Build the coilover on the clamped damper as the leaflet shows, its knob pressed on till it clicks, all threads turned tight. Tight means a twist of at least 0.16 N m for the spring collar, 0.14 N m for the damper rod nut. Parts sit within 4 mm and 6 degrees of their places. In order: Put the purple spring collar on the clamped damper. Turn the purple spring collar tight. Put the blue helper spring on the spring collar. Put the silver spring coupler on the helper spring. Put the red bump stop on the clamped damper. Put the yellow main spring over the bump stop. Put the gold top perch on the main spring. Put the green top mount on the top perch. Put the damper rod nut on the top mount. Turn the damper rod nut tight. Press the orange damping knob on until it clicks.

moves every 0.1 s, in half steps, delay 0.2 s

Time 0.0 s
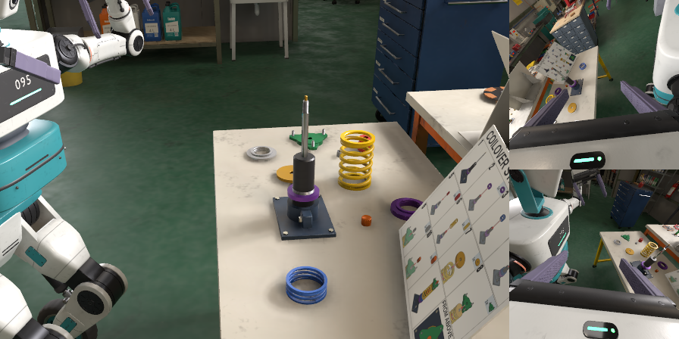C527 R399566474525551582596496473128e346594398 L422566578537556426408534479128e404596660

hold
B505500500
B517500500
B532500500
B544500500
B552500500
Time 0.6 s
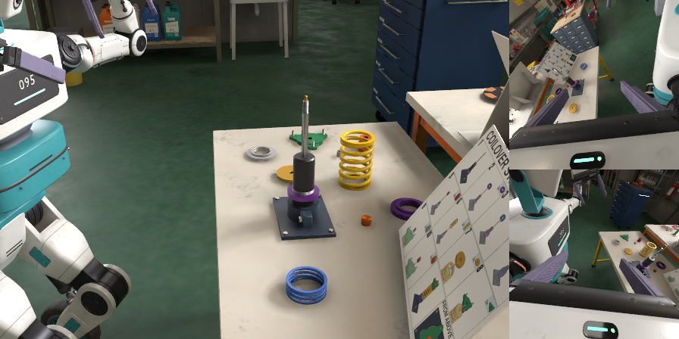C527 R404565473525551582596495473128e349594397 L426566577538556426408534479128e407596659

B554500500
B550500500
B541500500
B528500500
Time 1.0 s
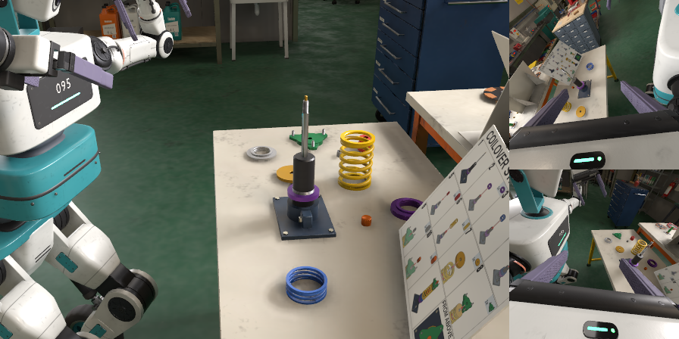C527 R426566465525551582596496473128e369594391 L449566570537556426408534479128e427596652

B513500501
B509500507
B519500519
B535501532
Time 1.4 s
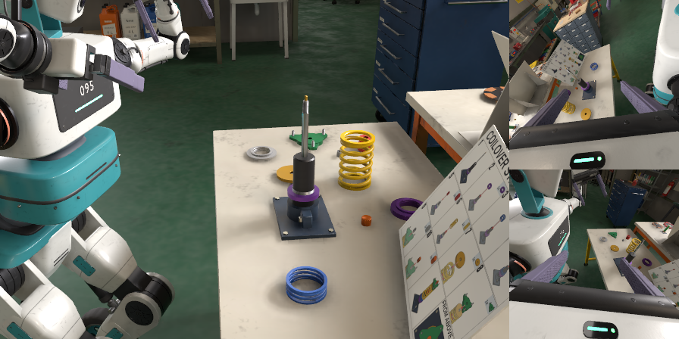C527 R437566462525551582596496474128e383594386 L459566566538556426408533479128e440596648

B544502540
B543502538
L498500502 B532501528
B515500514
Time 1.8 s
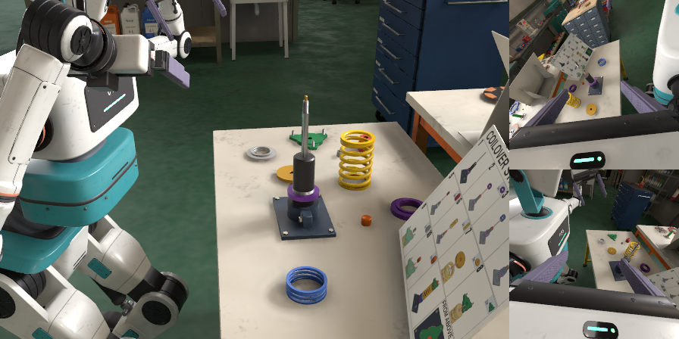C527 R458566464516551584599496483128e407594384 L469566570545556430411534469128e442596650

L496498500
hold
hold
hold
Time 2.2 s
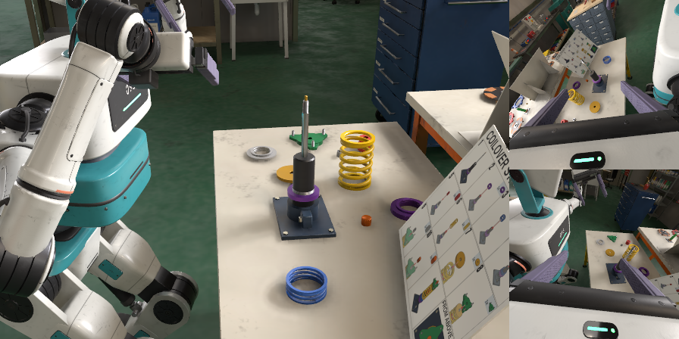C527 R465566466513551585599496487128e424594383 L473566572548556432412534466128e443596650

hold
hold
hold
Le515502496
hold
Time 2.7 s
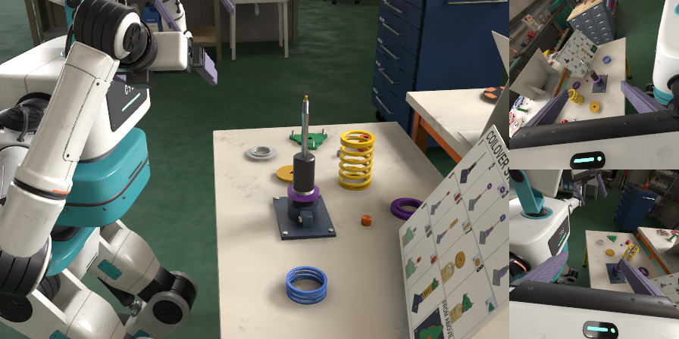C527 R465566466513551585599496487128e423594383 L473566572548556432412534466128e443596650

Le523502493
Le527502491
Le527504491
Le525502491
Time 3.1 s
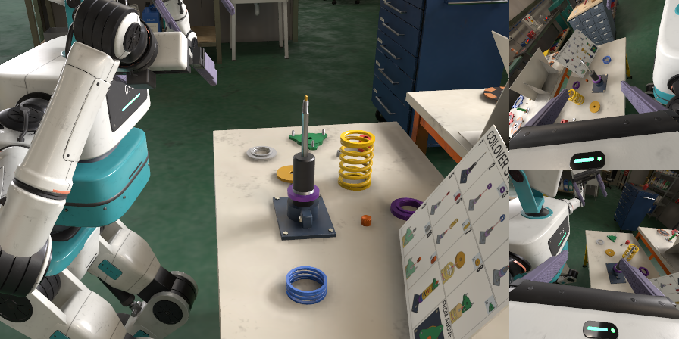C527 R465566466513551585599496487128e423594383 L473566572548556432412534466128e447597649

R504506498500502500476 L506504497500500500484
R515518496500504500500 L521510490e515508492
R531540492498510502500 L543520479500496502500e515514492
R550566486495522506500 L568532466498490504500
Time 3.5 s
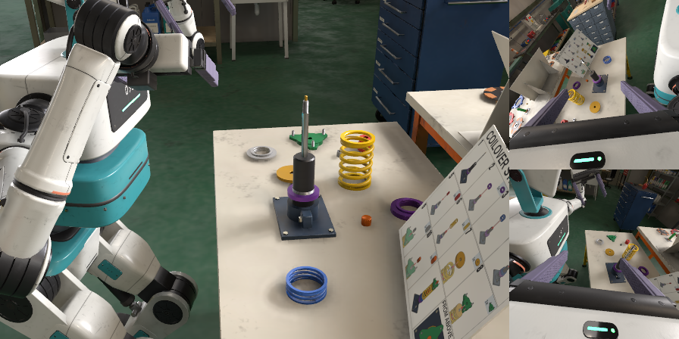C527 R466567465514551585599496486128e423594383 L474567571548556432412534466128e452597647

R563586479495534507500 L587542458498486504500
R569598476493544509500 L600546453497480506500
R567596474491550511500 L598546455497478506500
R559586477491548509500 L585542461495478506500e496478504
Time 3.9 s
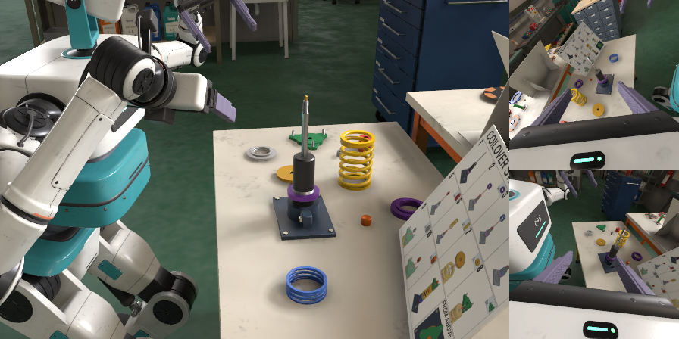C527 R478583462528555579594500467104e414597381 L490575563551557435414530459112e454601646

R555578478493546509500 L578536467495480506500e519486494
R559588475491552511500 L585540461495478506500e556502472
R566602471488560513500 L596548455493472507500
R568608472490562513500 L600554451493468509500
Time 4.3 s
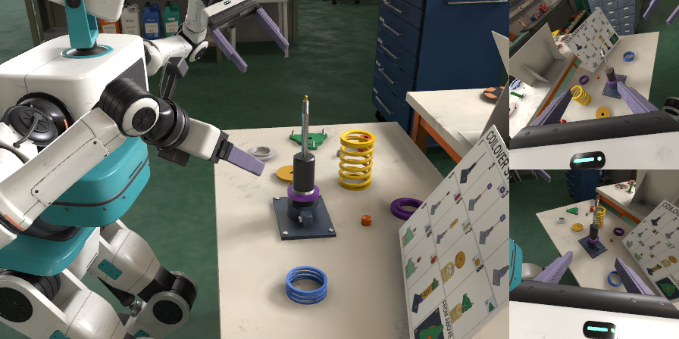C527 R491602457549563561576504435104e402594380 L510584555557559443420524445112e454596646

R568606472490562513500 L600558451495468509500
R565606473491558511500 L600560453495468509500
R565604477491554509500 L600562455495466509500
R560600483493544507500 L598564455495466509500
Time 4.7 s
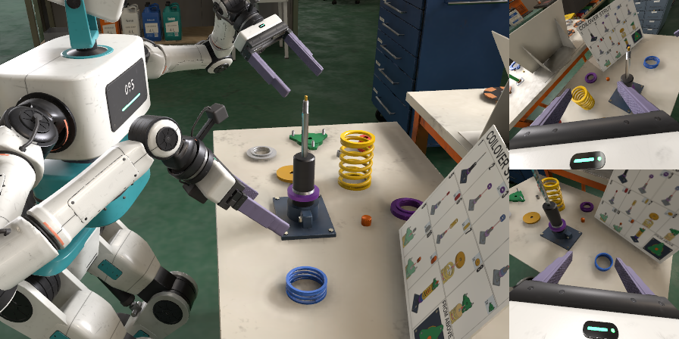C527 R506626450563572529539503408104e410602381 L532597544564562455433516427112e473602633

R554592488495530506500 L596566455495468509500
R541572495498518504500 L592568454495468509500
R527546497498510502500 L590572456495468509500
R514524500 L587578458495470507500
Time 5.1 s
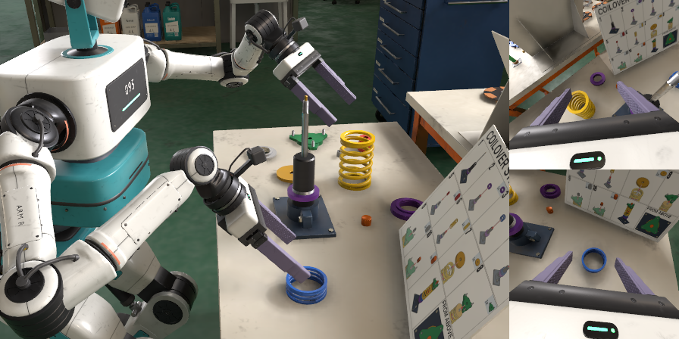C527 R518648447564577508512501401104e424616389 L553611534568566469452508413112e486608616

R506508501 L583584459495474507500
L577588461495476506500
L573592460495478506500
L565592463498484504500
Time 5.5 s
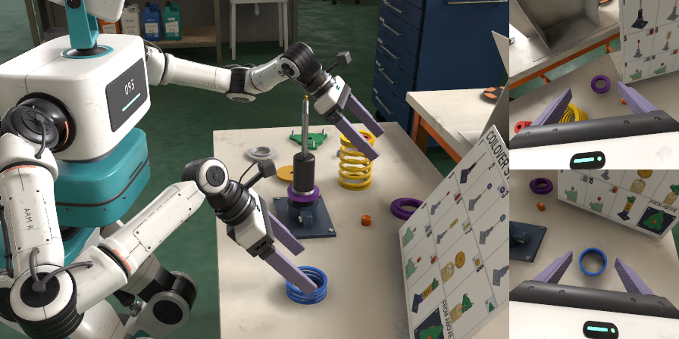C527 R521652447564577506509500400104e427620391 L572629524568571481471503404112e492613598

L556590466498490502500e504508448
L543572475e504500464
L528544485e503502474
L515522492e500504486
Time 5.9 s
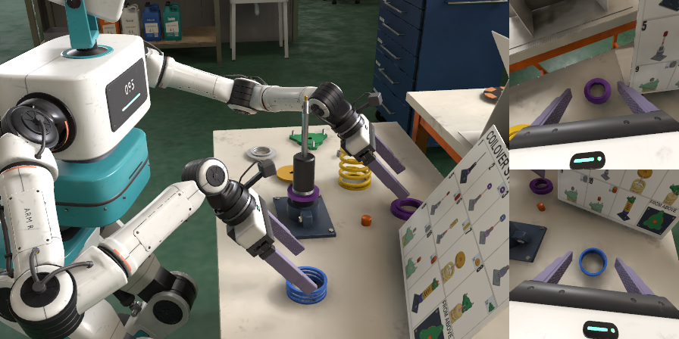C527 R521652447564577506509500400104e427620391 L586649516567573488482501402112e494616583

L504510496e501502494
L502502502500498500500
L500500502
hold
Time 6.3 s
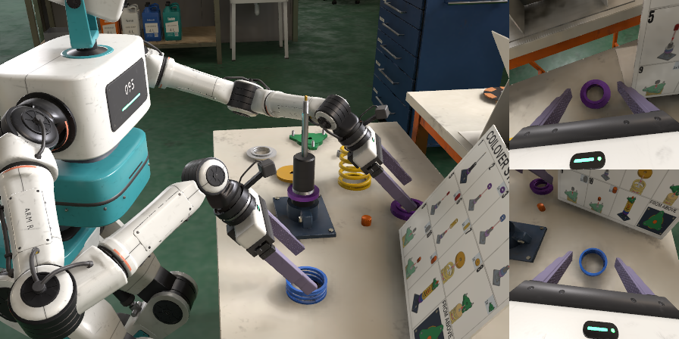C527 R521652447564577506509500400104e427620391 L588653514568572488482500402112e494616580

L504506498
L508516499
L510528497
L512534497e500496496
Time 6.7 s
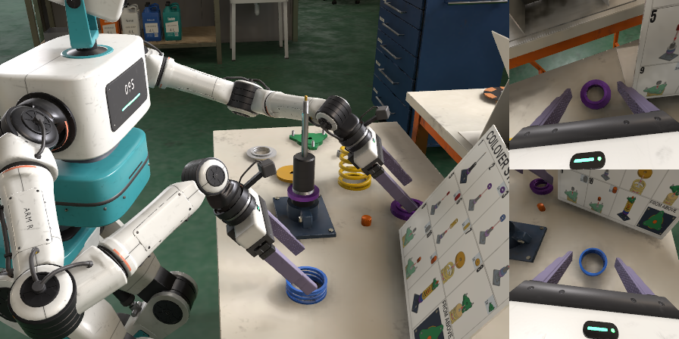C527 R521652447564577506509500400104e427620391 L589654515568572488483500402112e495616579

L508530499e504490500
L504520502e500500502
L500512500
hold
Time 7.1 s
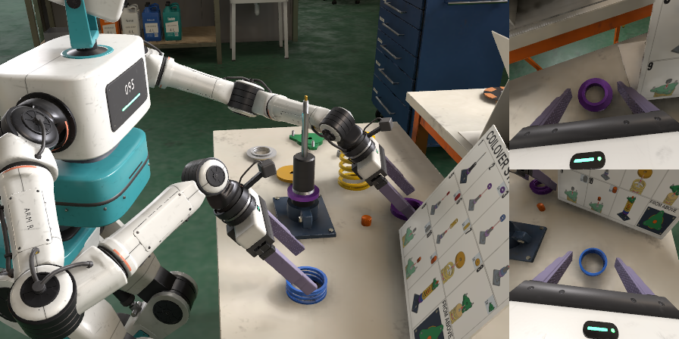C527 R521652447564577506509500400104e427620391 L591661514568572488483500402112e495615578

hold
L500500500500500500463
hold
hold
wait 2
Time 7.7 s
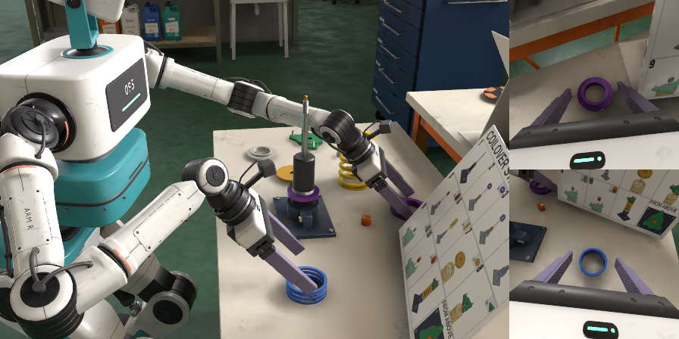C527 R521652447564577506509500400104e427620391 L591662514568572488483500402112e495616578

hold
hold
L498494500
L496484502
L492456503498502500500
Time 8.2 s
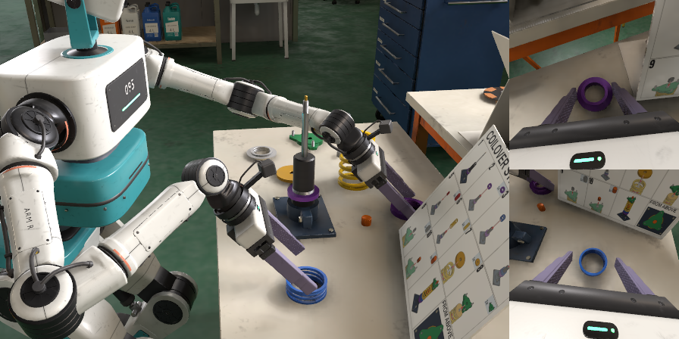C527 R521652447564577506509500400104e427620391 L591662514568573488483500402085e495616578

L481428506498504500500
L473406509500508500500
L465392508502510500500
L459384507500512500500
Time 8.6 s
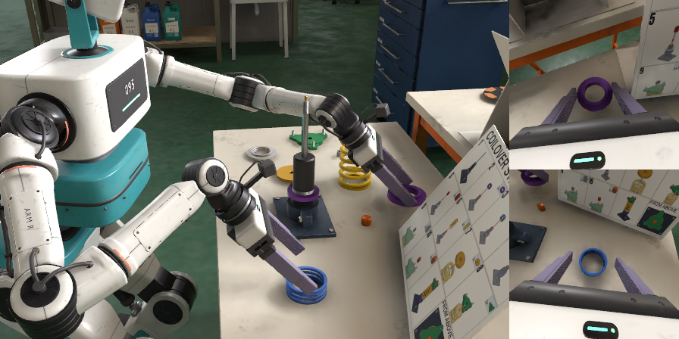C527 R521652447564577506509500400104e427620391 L588650515568572486480499402085e495613582

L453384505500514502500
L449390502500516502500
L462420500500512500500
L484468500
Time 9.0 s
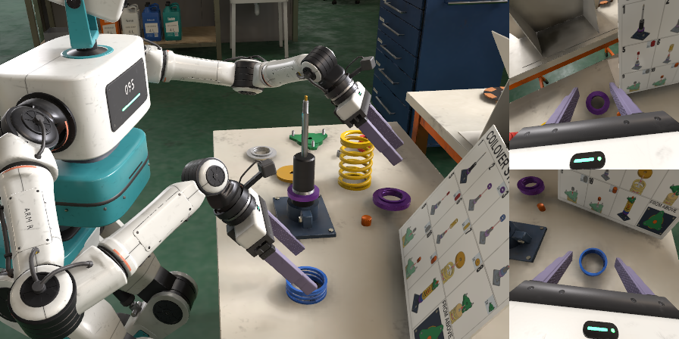C527 R521652447564577506509500400104e427620391 L578625517566572479471500404075e497605590

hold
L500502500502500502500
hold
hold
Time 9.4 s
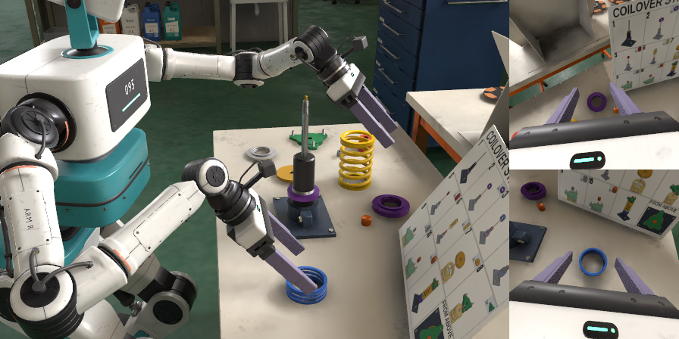C527 R521652447564577506509500400104e427620391 L575618517565572477467500406075e497601592

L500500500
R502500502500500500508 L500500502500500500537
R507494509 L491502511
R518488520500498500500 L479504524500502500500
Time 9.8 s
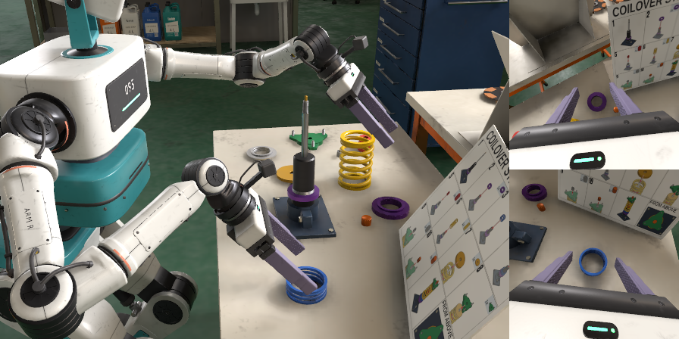C527 R521652447564577506509500400104e427620391 L575618517565573477467500406075e497600591

R534478540500492500500 L461510546500506500500
R549470560500488498500 L442516566500508502500
R562464576500484498500 L428520580502510504500
R571464585502480498500 L421526588502514504500
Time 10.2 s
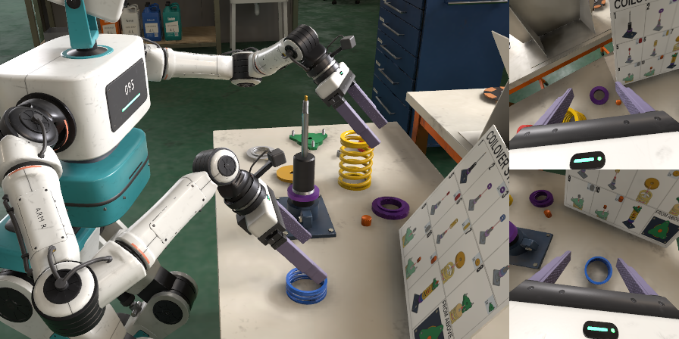C527 R527648454564577508513500401112e433621395 L568619524565572476464500407112e495602599

R572468591502476496500 L419528589502518504500
R572472593500474496500 L419530589504520504500
R574480593500474496500 L419532589504520504500
R576488593503472494500 L419534589501520506500
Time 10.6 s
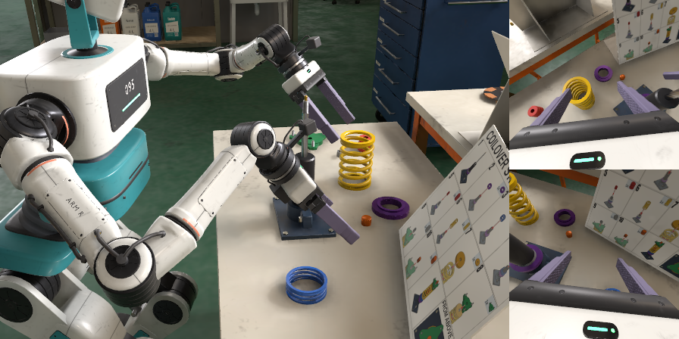C527 R542641473562576520529501404112e451620407 L551625544560574469454501411112e482606622

R574496591503472494500 L419534587501522506500
R574506589502474496500 L419534587504522504500
R575522587502478496500 L419538587504520504500
R569538582503480494500 L419540587502520504500
